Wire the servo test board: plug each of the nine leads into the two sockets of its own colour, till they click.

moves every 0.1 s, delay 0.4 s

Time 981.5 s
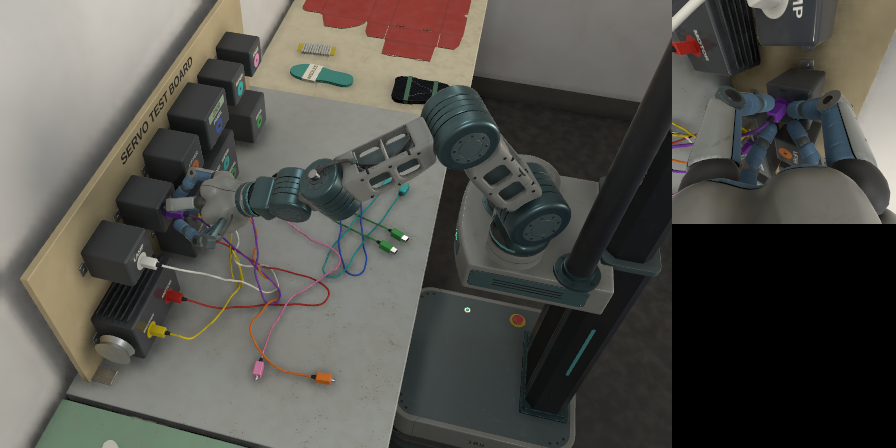C550 R429721444417546532495437578037t500467657i522500654m500523654r470500656e546659428

R541498498497503492500
R544508514497509493500
R544518530498516495500
R542524538498520496500
R542525540498521497500
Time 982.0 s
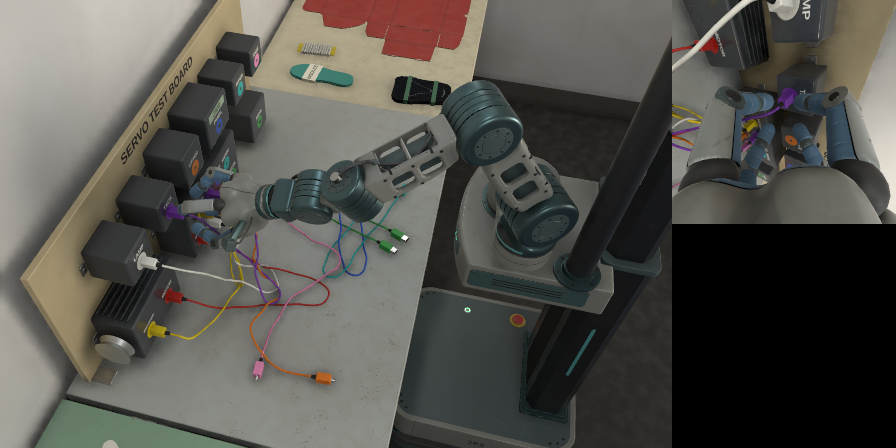C550 R440720441419548532494438579044t500468657i531500657m500531657r469500658e555655427

R542525542499521498500
R541525542499521498500
R541525541499521498500
R542525541500521499500
R542525540500521499500
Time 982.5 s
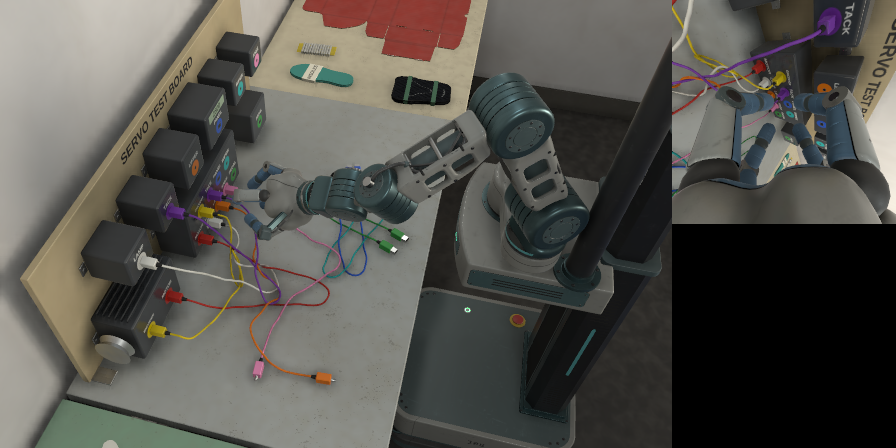C550 R464729456434557549510442581044t500468657i531500657m500531658r469500658e563652427

R542525540501521500500
R541525541501521500500e484514505
R541525540502520500500
R541524539502520500500
R539523538502519500500
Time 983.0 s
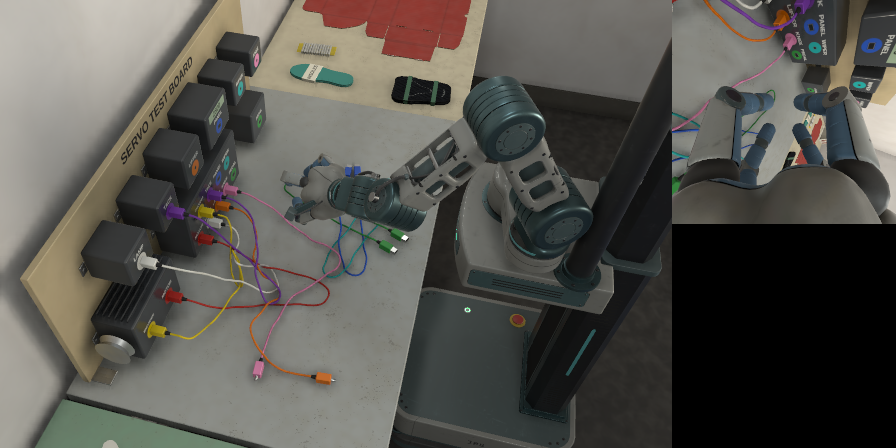C550 R487742478457559569539443573044t500468657i531500657m500531658r469500658e560655428

R534520533503517500500
R529517527503514500500
R521513520502511500500
R515509515501507500500
R508504508500504500500
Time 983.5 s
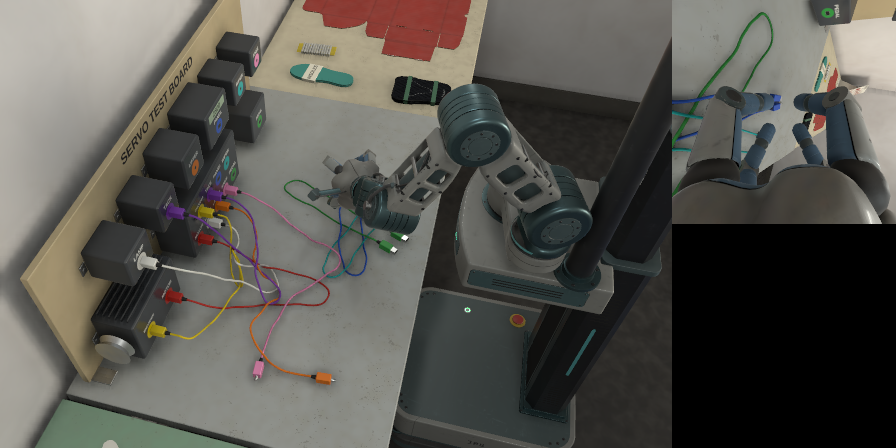C550 R510755499485556581562442552044t500468657i531500657m500531658r469500658e551662433

hold
hold
hold
R496505507e490503505
R492510513501499500500e482509509
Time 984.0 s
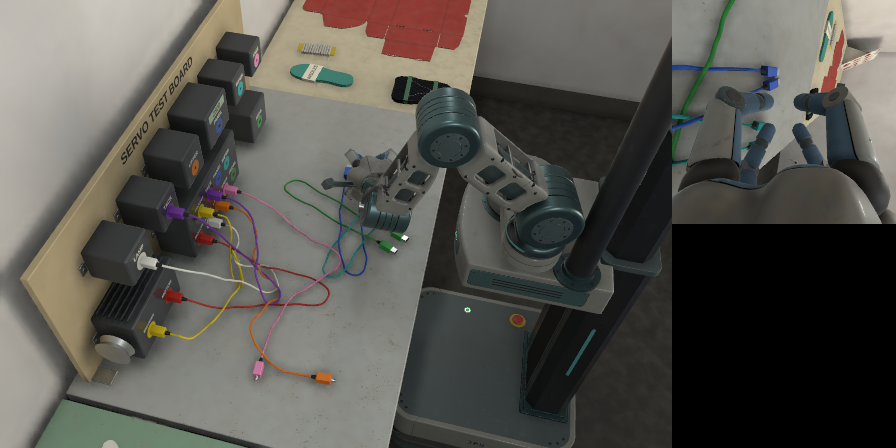C550 R521761509500554584571441538044t500468657i531500657m500531658r469500658e543667437

R490514515
R491514513500498500500
R494512509
R497511506
R498511503
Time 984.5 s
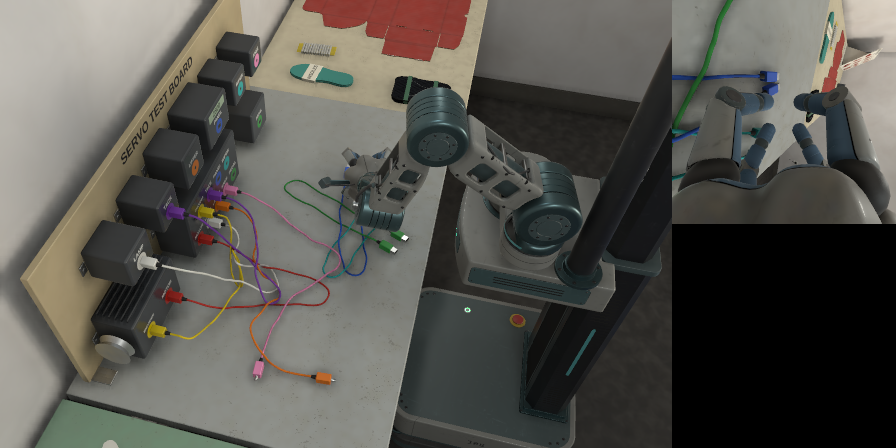C550 R519764513499553585570440538044t500468657i531500657m500531658r469500658e540668439

R498510503
R495506504
R493502505
R495500506r499500500
R498500509
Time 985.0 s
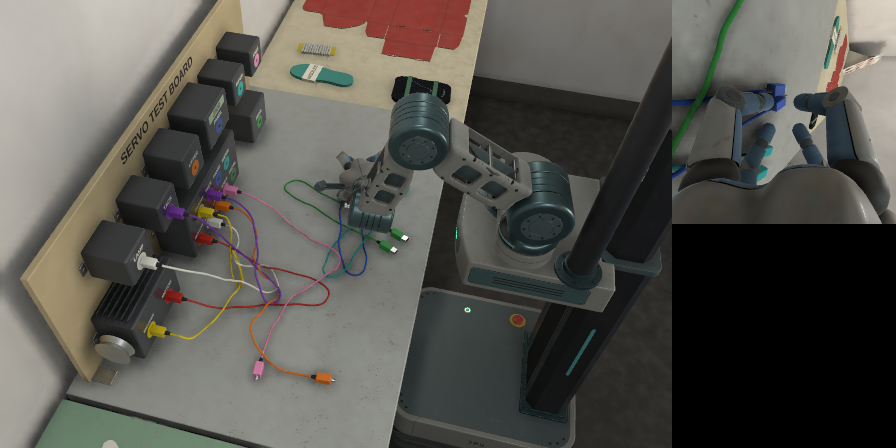C550 R516770516498553585570440539044t500468657i531500657m500531658r469500658e534674443

R501501510
R502501509
R501501506t500499500
Rr498500500
hold
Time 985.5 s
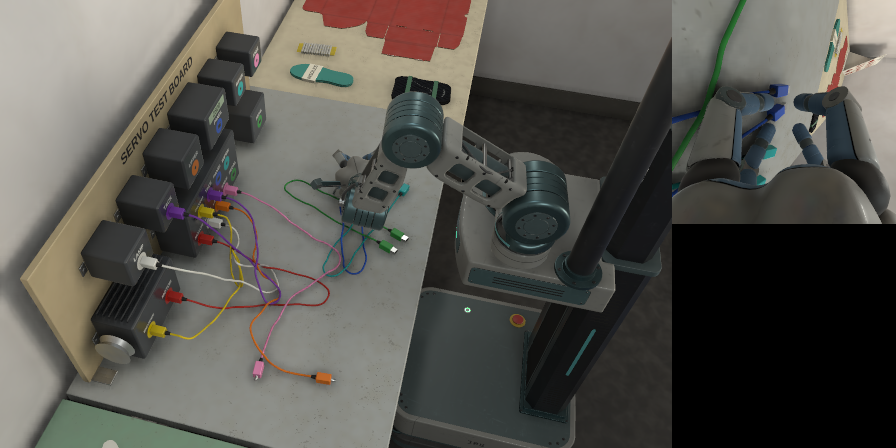C550 R514771520498553585570440539043t500469657i531500657m500531658r469500657e532675446

R501500501
R501501501t500503501i496500500m500495500r503500501
R501502500
R501504498501499500500t500504500i496500500r504500500
Rt500507497i490500496m500489496r510500496
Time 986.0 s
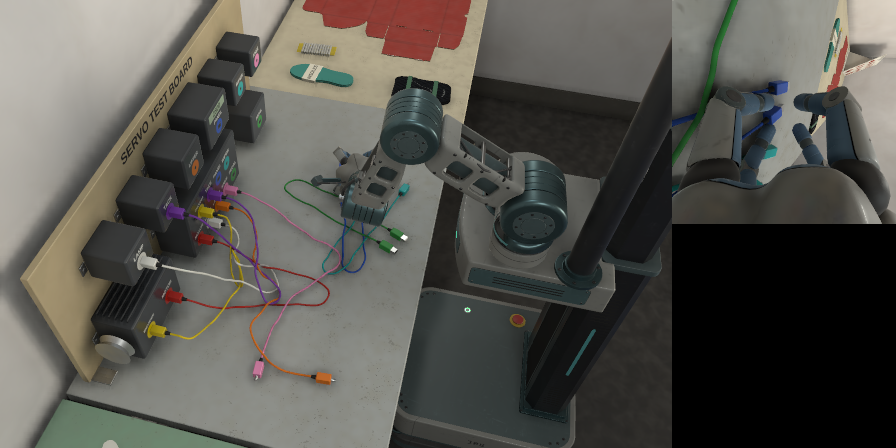C550 R514771522498553585570440540043t500469657i531500657m500531658r469500657e531675448

Rt500519491i472500486m500471485r528500486
Rt500524487i464500478m500464477r535500478
Rt500517491i478500487m500478486r525500485
Rt500516492i488500493m500488493r523500487
Rt500513494i491500496m500492496r519500490
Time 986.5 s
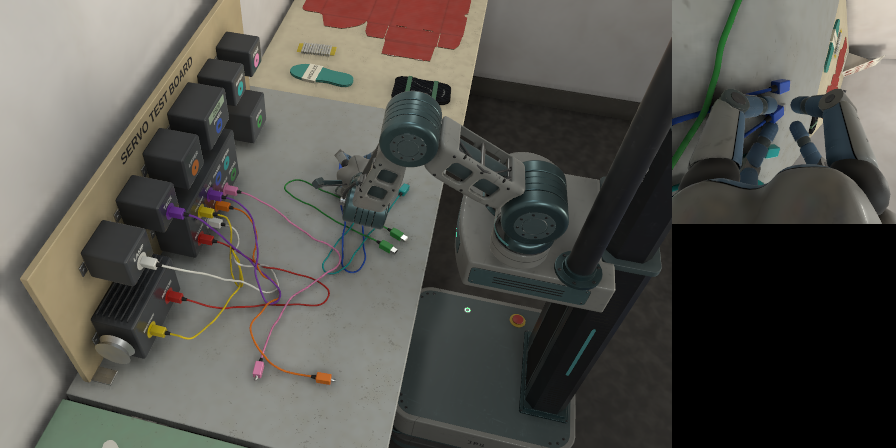C550 R515772521497553585569440540027t500476656i523500655m500522656r477500655e531676447

R501494500i491500495m500491495
R501488499t500514494i490500494r520500489
R500481497m500490494
R500477494
R500476493
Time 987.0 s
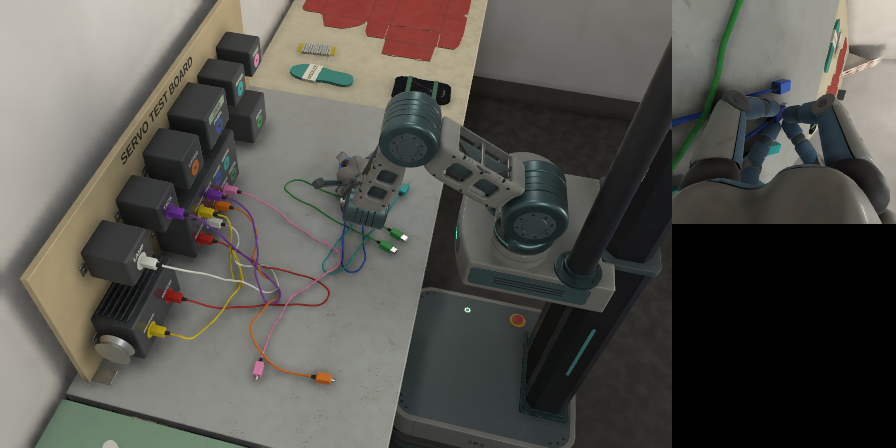C550 R515772521497553585569440540011t500479655i510500650m500509650r481500654e531676447

R500479494
R500488497
hold
hold
hold
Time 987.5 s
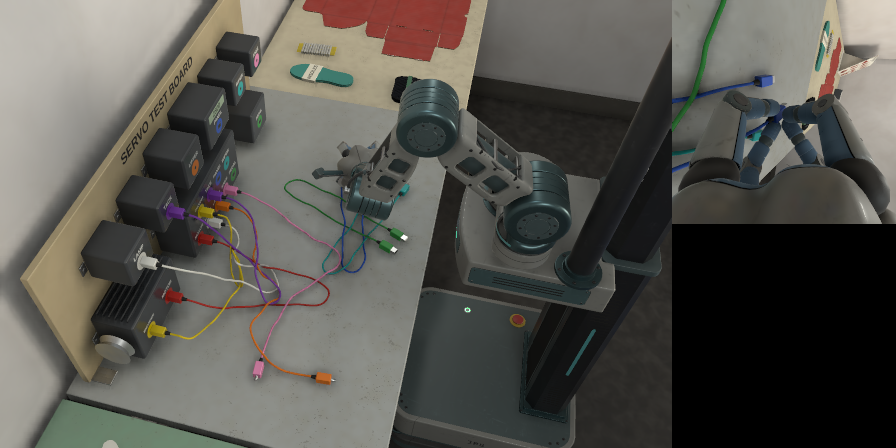C550 R515760518497553585569440540011t500479655i510500651m500509650r481500654e538667444

hold
R496490498496496499500
R490480495493492499500
R484473492490487499500t500516492i487500492m500487492r523500487
R476471488489483499500t500519489i482500488m500483488r528500482
R468473483490477498500t500523487i478500484m500478484r533500478
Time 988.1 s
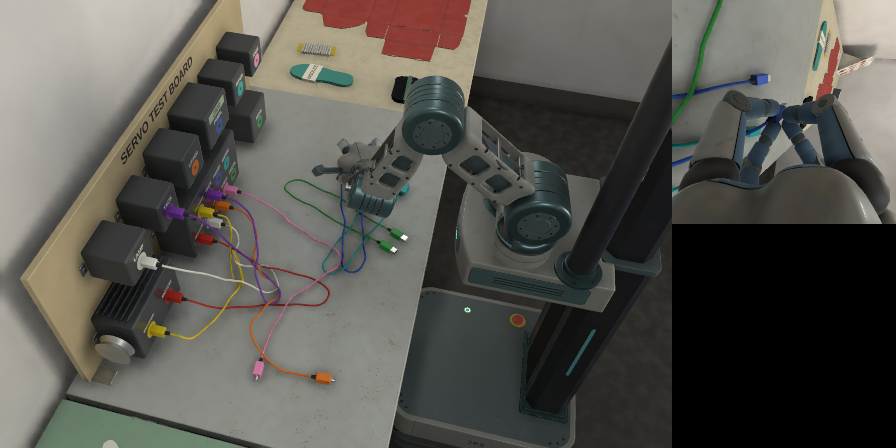C550 R514758518495554584568440542011t500479655i510500651m500509650r481500654e541664444

R463478479492472498500t500526484i474500479m500474479r537500473
R460483477495470499500t500529481i470500475m500471475r540500468
R460486476497470500500t500532478i467500470m500468470r543500462
R459489475499469501500
R460491475501469502500r543500463
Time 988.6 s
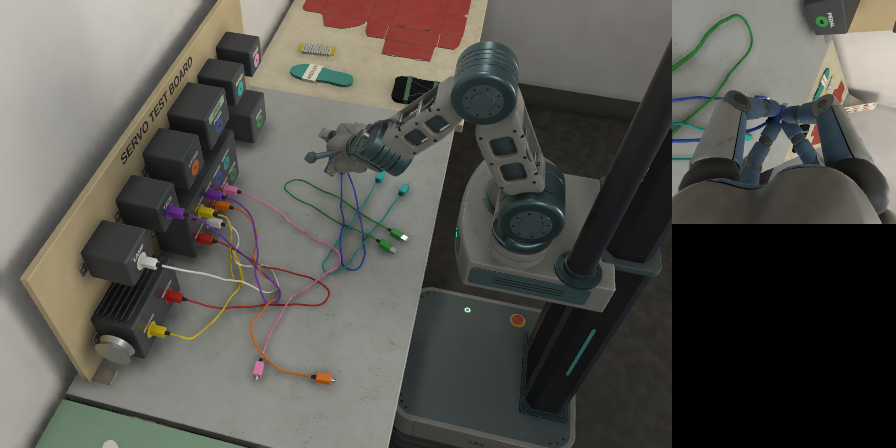C550 R499745510470568567546448572009t500480655i510500650m500508650r481500654e560649444

R462492475503470506500m500469471e504501507
R464492476504472509500
R467495480504475511500
R467500486503479511500
R468509493502485509500
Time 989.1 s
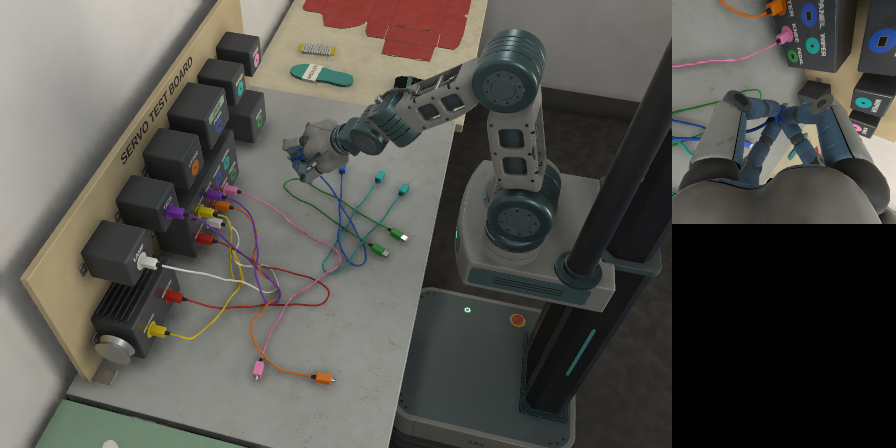C550 R479739498441567544506449586008t500480655i509500650m500507649r482500654e565646445

R471516499501491506500
R473523502
R475524505
R479521505
R482516505
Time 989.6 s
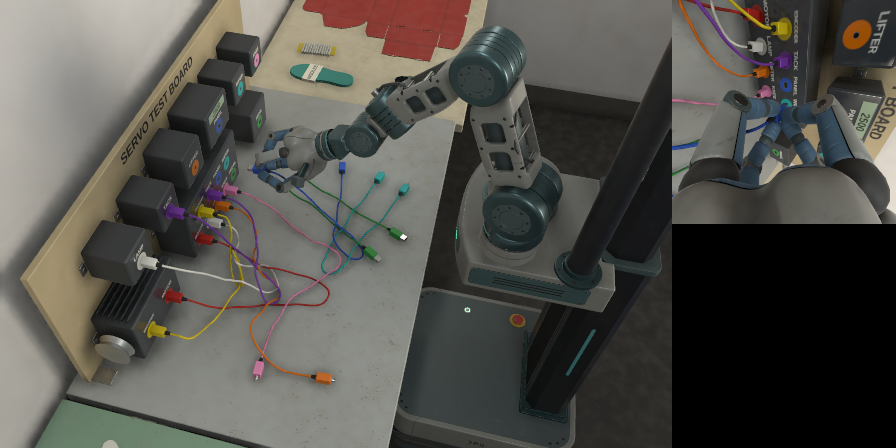C550 R461739489419553522484442580008t500480655i509500650m500507649r482500654e558649453

R485510504
R488505503t500527483i472500477m500474478r538500470
R493502502t500522487i478500483m500479484r533500477e498505501
Rt500517491i484500490m500486490r526500484
Rt500513494i490500494m500492495r519500489
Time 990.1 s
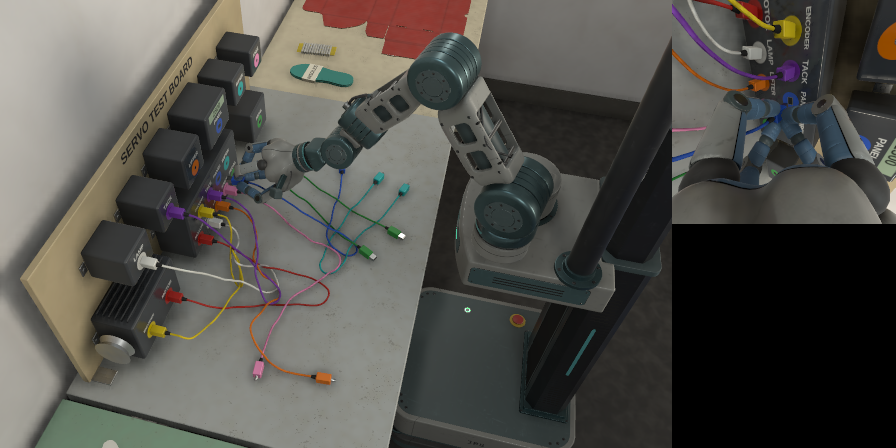C550 R449749492417552521483442580008t500480655i509500650m500507649r482500654e544657460

Rr520500489
hold
hold
R499499501500500503500
R498499502499500505500
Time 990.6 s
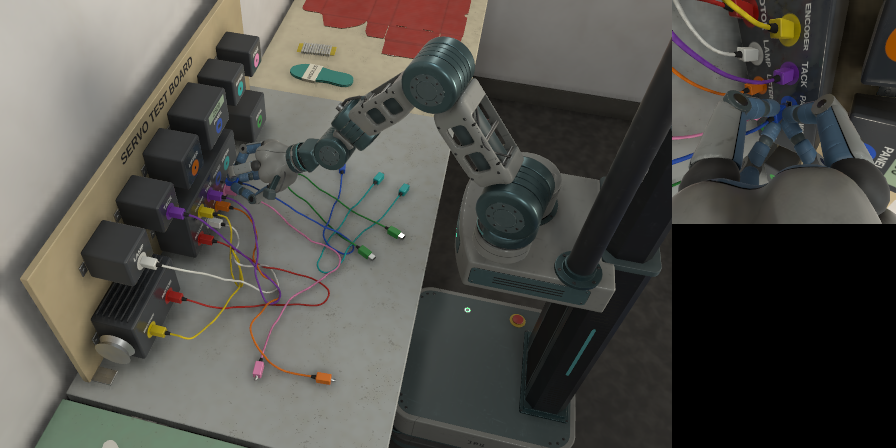C550 R447750492417552521483442580010t500479655i510500651m500508650r481500655e542660461

R497500502499500504500
R497500502
R496500501
R496499501
R496499501
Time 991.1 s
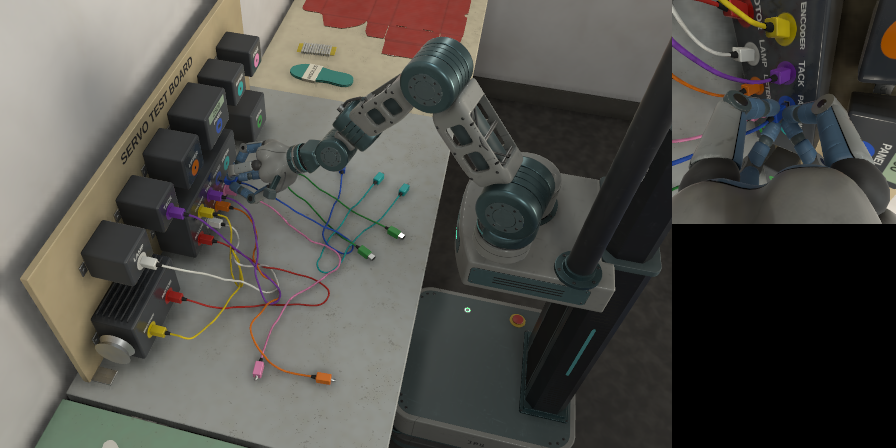C550 R446749493415549520486442580010t500479655i510500651m500508650r481500655e541660462

R495499501t500516492i487500491m500488492r523500486
R495499501t500520489i482500487m500483488r528500482
Rt500523487i477500483m500479484r533500477
Rt500526484i473500479m500475479r537500473
Rt500529481i470500474m500471474r540500467
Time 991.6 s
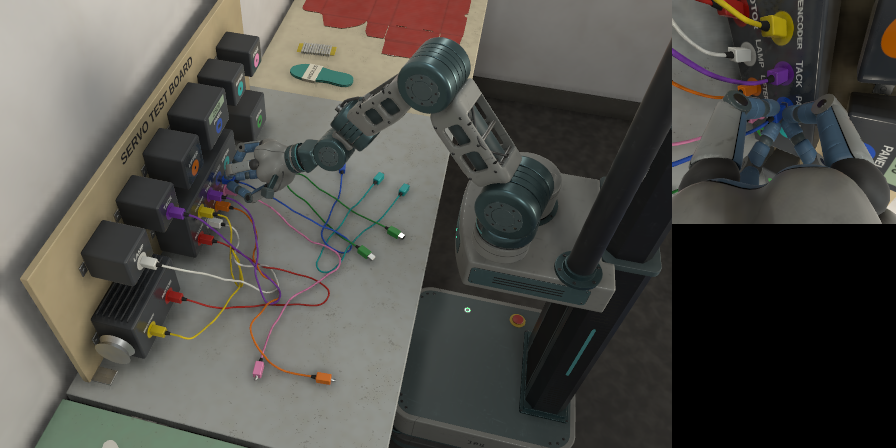C550 R445749493415549520486442580010t500479655i510500651m500508650r481500655e540661463

Rt500532478i467500469m500468470r543500462
R494499502
R492499502t500531479m500469471
R491500502
R491499503
R490499503
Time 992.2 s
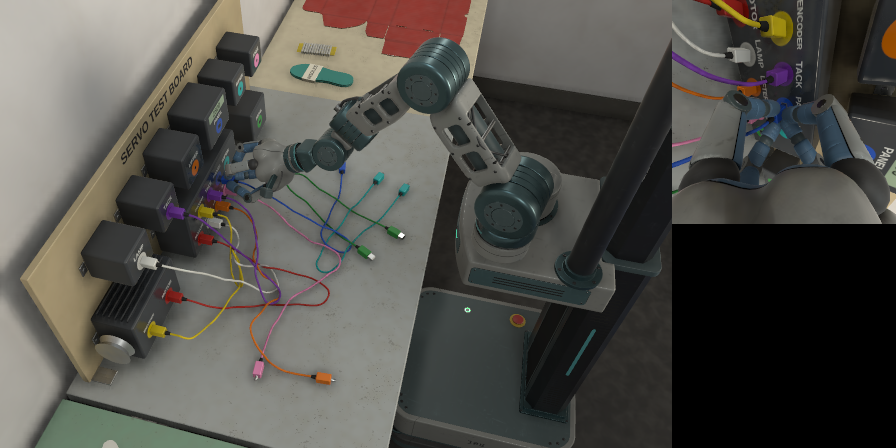C550 R444749493415549520486442580008t500480655i509500650m500507649r482500654e540661463

R488499503
R487499504
R486498504
R488499503
R489498503
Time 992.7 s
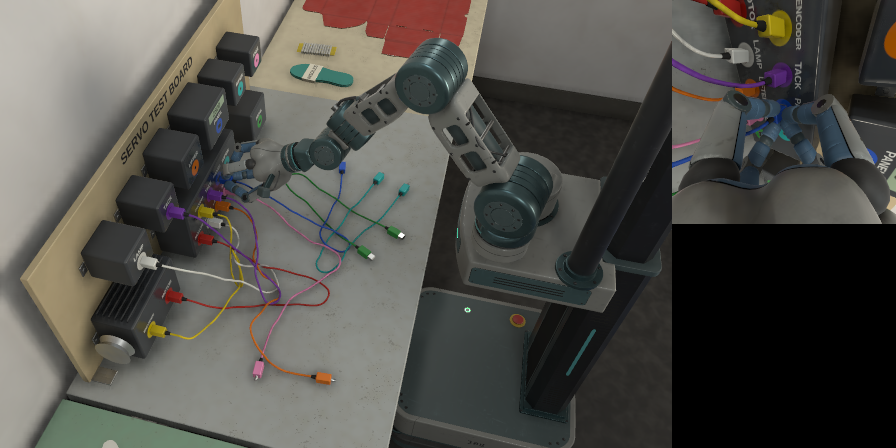C550 R443750494416550520485442580008t500480654i509500650m500507649r482500654e539661463

hold
hold
R495499501500500501500t500529481i469500473m500471474r541500467
R499499500t500522487i476500481m500478482r532500478
R500500500t500508496i491500495m500492495r512500494
R500500500501500502500t500499500i501500500m500501500r499500500
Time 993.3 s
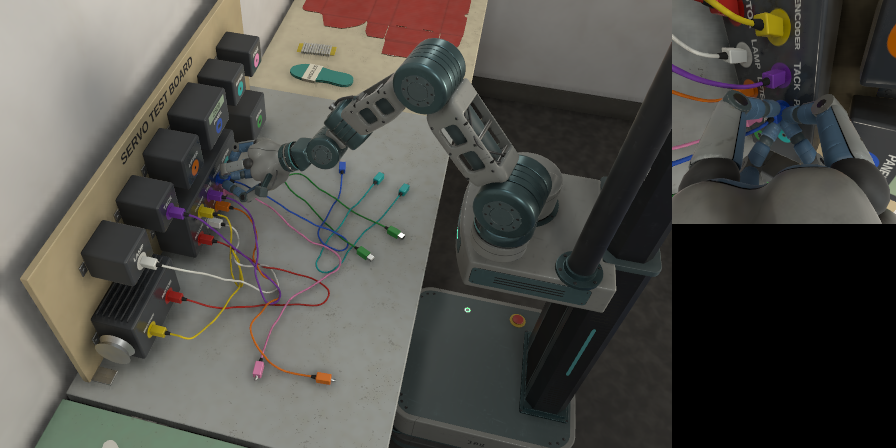C550 R442750494416550520485443580008t500480654i509500650m500507649r482500654e538662463

R501500500501500504500t500497500i503500500m500503500r497500500
R502501500501500505500t500496500i504500500m500504500r496500500
R502502500501500504500t500489501i514500503m500516504r488500501
R504502500501501504500t500487502i517500504m500519505r485500502
R506500499501501504500t500491502i516500505m500518506r489500503
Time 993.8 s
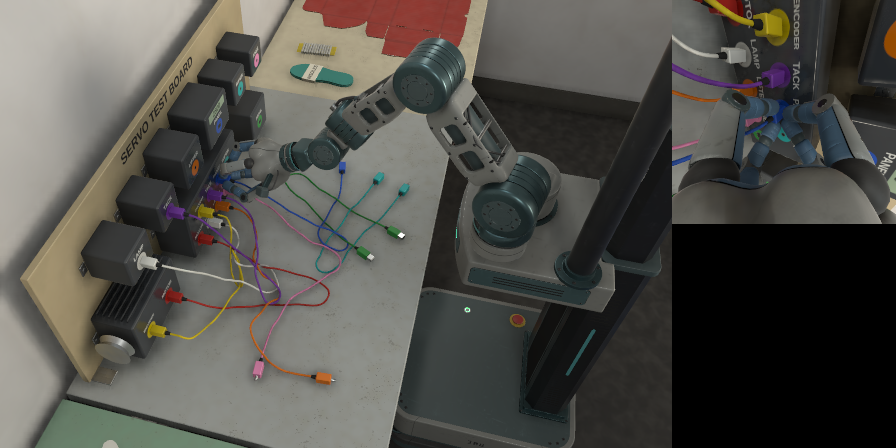C550 R442749494415548520486442580013t500477655i512500652m500509651r480500655e538662463

R509499497t500498502i508500504m500510504r495500502
R515496496500499499500t500507499i493500499m500494499r510500498
R522493494499499496500t500504500i501500501m500502501r503500500
R529484493499499494500t500509496i488500495m500488495r514500495
R532479491499497490500t500500501i505500502m500505502r498500502
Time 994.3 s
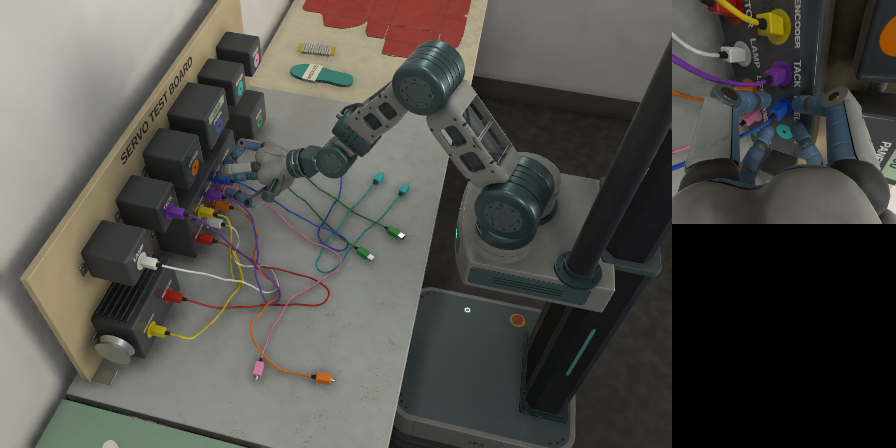C550 R444750494412541522491439579045t500464657i529500656m500529656r465500657e539663465

R528484492499490485500
R520493493499482480500i508500503m500508503r494500503
R513501494499476478500i504500501r497500501
R510504493500474478500
R509506493502474478500
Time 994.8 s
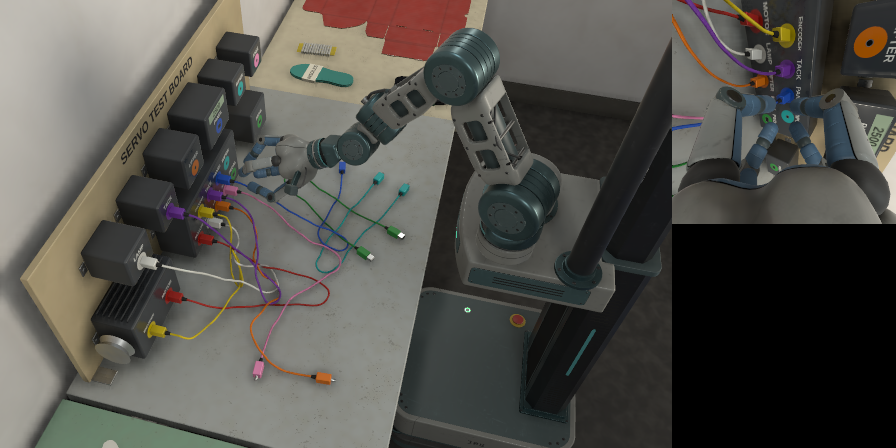C550 R458743489416552517481442579035t500471656i525500656m500525656r473500656e550655460

R509507492504474479500
R510507491506474480500e483507507
R511507490507473482500e482508505
R513507489508471485500e484507502
R514507489507470488500
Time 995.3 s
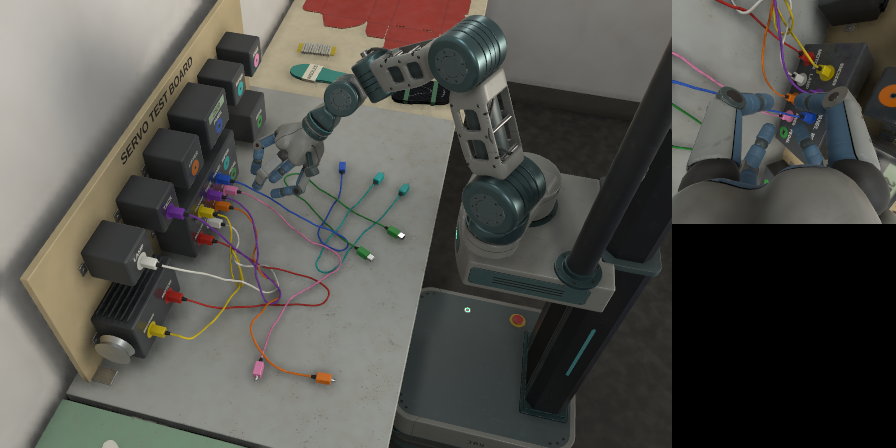C550 R465745484441580487431459559043t500469658i531500658m500531658r469500658e552650463

R516505489506469492500
R518504489505468495500
R519504488503468498500
R519504488501468500500
R520504490498468501500
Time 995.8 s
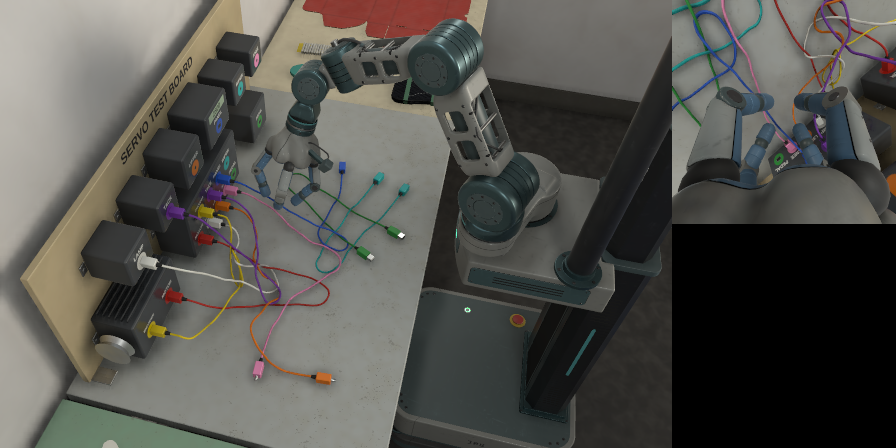C550 R474749478478595477402478504043t500469658i531500658m500531658r469500658e544654465

R521504492495468501500
R520505494491468501500
R518507494488469501500
R516508496485471499500e480516527
R515509497483473497500e473522533
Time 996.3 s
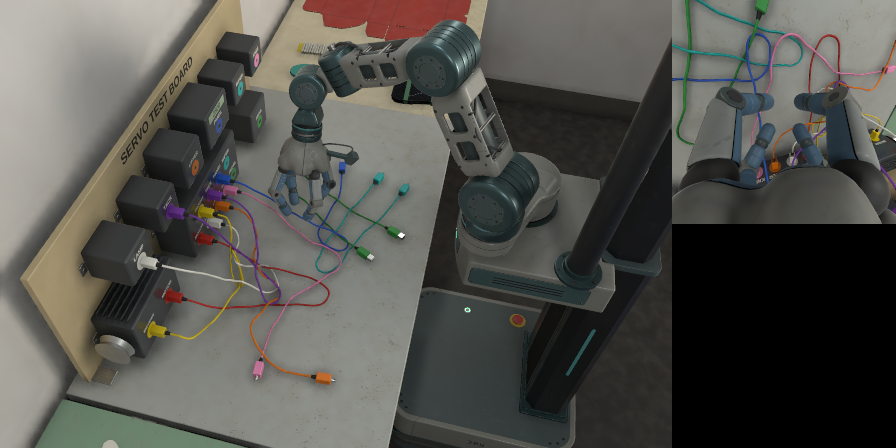C550 R484751472493595470414478453043t500469658i531500658m500531658r469500658e543654464

R514510497482474495500e467526536
R513511497481475493500
R511511498481476491500
R510511498483477490500
R508510498486479490500
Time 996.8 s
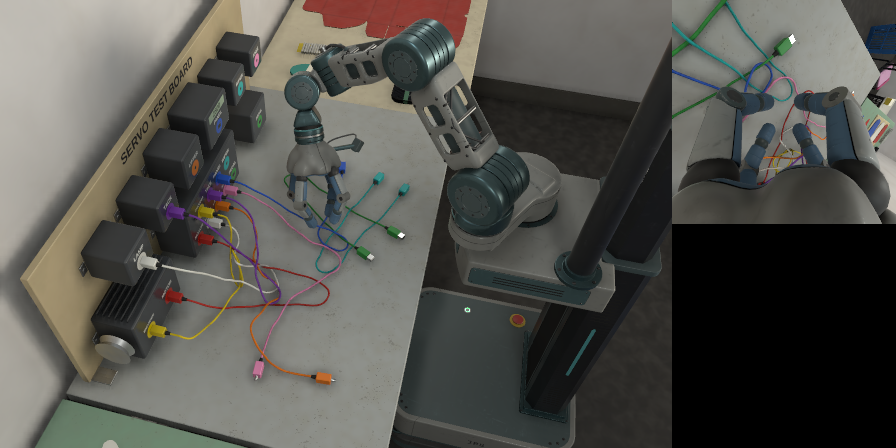C550 R495755468519582447453460421043t500469658i531500658m500531658r469500658e531663480

R507508497488483490500
R505506498491488492500
R505504499494491495500e478515518
R503502498497495498500
hold
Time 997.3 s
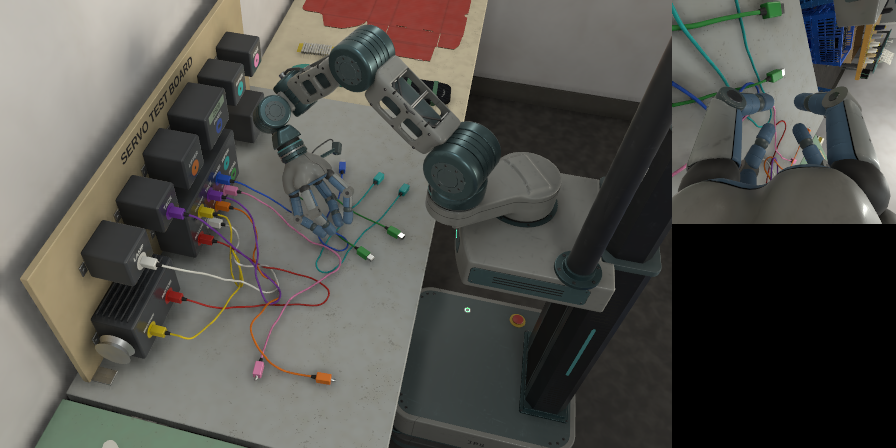C550 R500759467552562441476445420043t500469658i531500658m500531658r469500658e513676496

hold
hold
hold
R509504497e507488492
R519509494e513479485
R526511492500500499500e514479483
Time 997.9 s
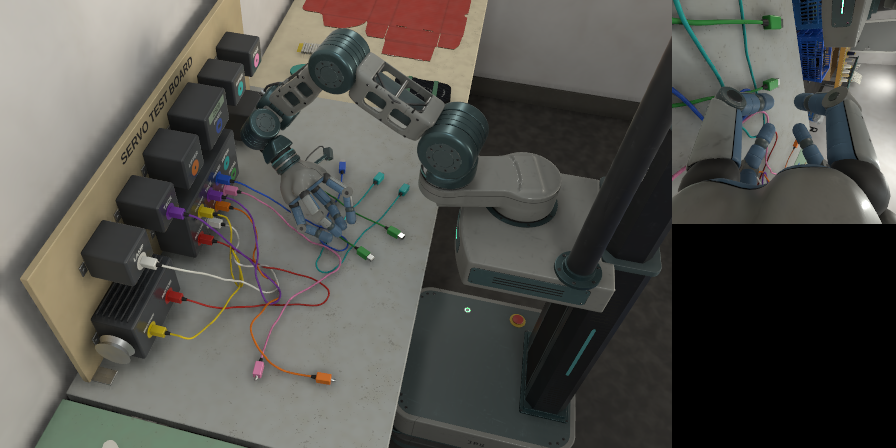C550 R502761467562554443481440422043t500469658i531500658m500531658r469500658e502683504

R526512493
R519512495
R512512496
R506511497
R504510498
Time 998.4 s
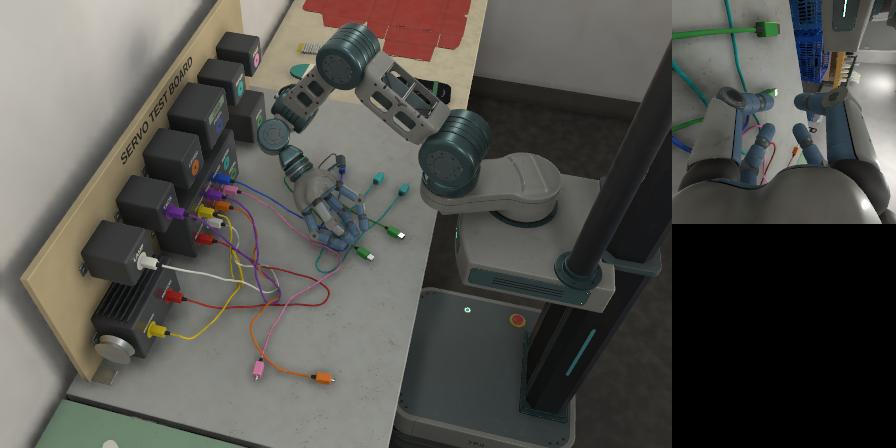C550 R510765464563552442479440423043t500469658i531500658m500531658r469500658e506678500

R502507498
Rt500505500i494500500m500495500r505500500
R499502501t500511495i483500493m500483493r517500493
R498504501t500525487i462500479m500462479r537500479
Rt500529482i457500470m500457470r543500470
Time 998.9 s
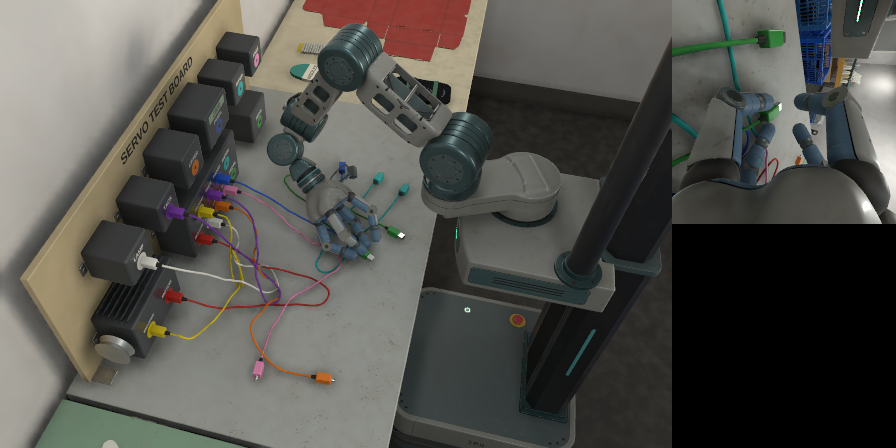C550 R515771462563553443480440423043t500469658i531500658m500531658r469500658e507676496

Rt500522488i474500482m500474482r532500479
Rt500516493i488500493m500488493r523500486
Rt500510496i496500498m500495498r515500492
Rt500512495i494500497m500494497r517500491
R500497501i492500496m500492496r518500491
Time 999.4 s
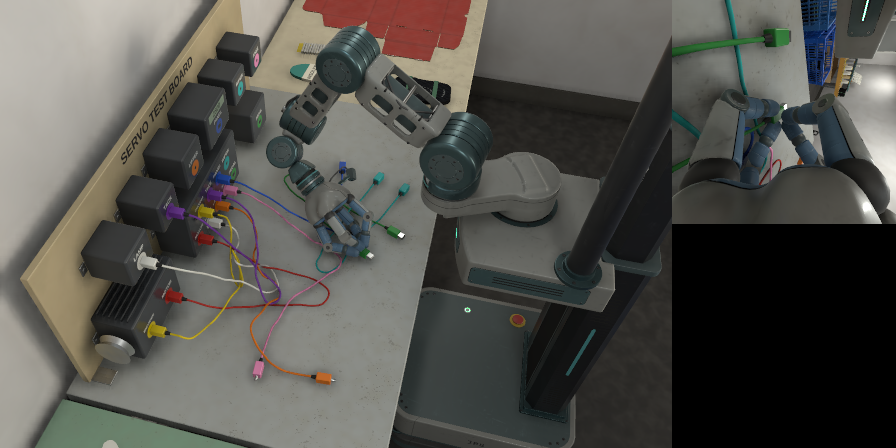C550 R515772462563553443480440422011t500479653i508500648m500509648r482500653e506677496

R500491501t500513494m500491495r519500490
R499484502i491500495
R497478503
R495476504
R495478505t500515493i489500493m500488493r522500487
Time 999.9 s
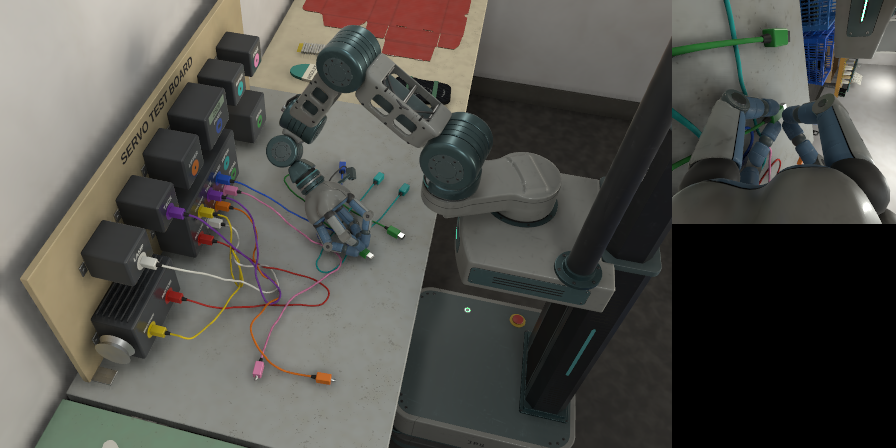C550 R515771462563553443480440422013t500478654i510500650m500510650r481500654e507677496

R497484504t500519490i484500489m500483489r527500483
Rt500522488i479500485m500479485r532500479
Rt500526485i475500481m500475481r536500474
R500500500t500529482i472500476m500472476r539500469
Rt500531479i469500471m500469471r542500463
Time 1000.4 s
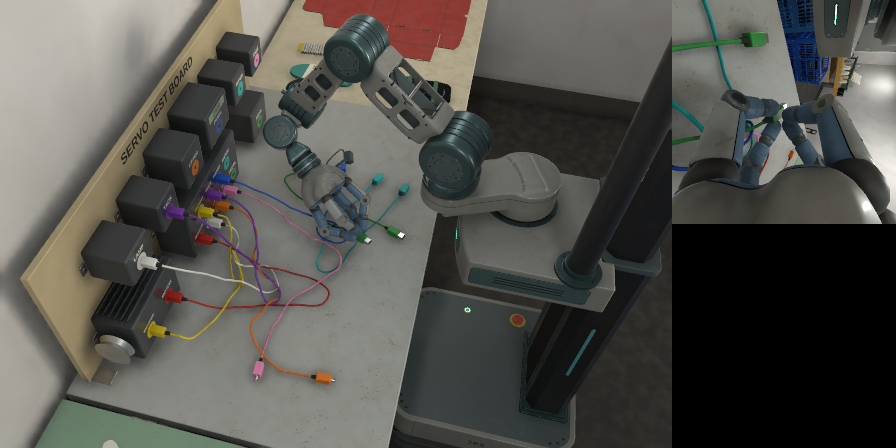C550 R513760464562554443480440422012t500478654i510500650m500509650r482500654e510671497

Rt500531479
R499496501501503501500i469500472m500469472r542500464
R497489504503508503500
R494483507505514505500
R491479509508520506500
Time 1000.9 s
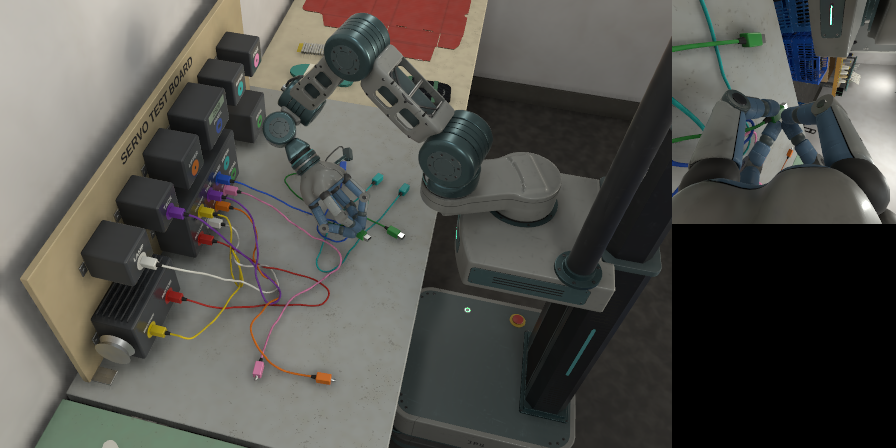C550 R513759464563553443480440422010t500479654i508500649m500508649r483500654e510671498

R489478510511524506500
R488480511513526506500t500527483i474500478m500474478r537500471
R487484511514527505500t500522487i480500485m500480485r531500478
R485488511516528504500t500518491i486500491m500487491r524500485
R484492511516528503500t500520490i483500488m500483488r528500482
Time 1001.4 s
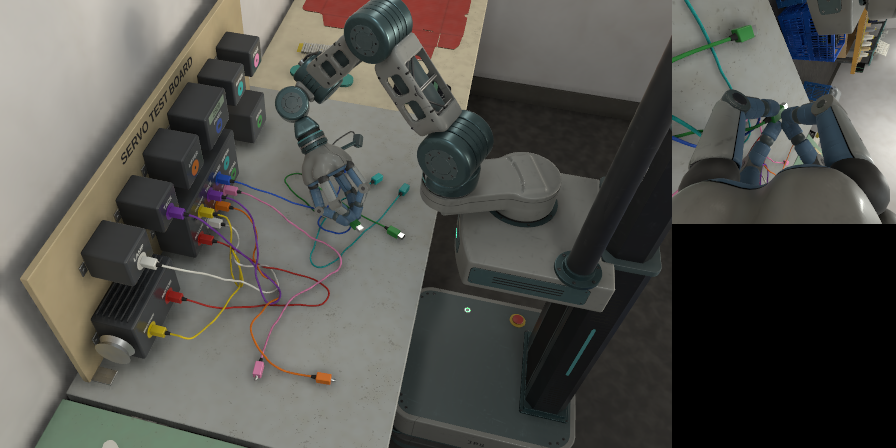C550 R509752467544563436466446423010t500479654i508500649m500508649r483500654e519662498

R484493511516528501500t500524486i478500483m500478483r533500476
R483494513514529499500t500528483i474500478m500474478r537500471
R481495514512530498500t500530480i470500474m500470474r540500466
R480496515509531497500t500532478i469500471m500469471r542500463
R480497516507532497500t500531479m500469472
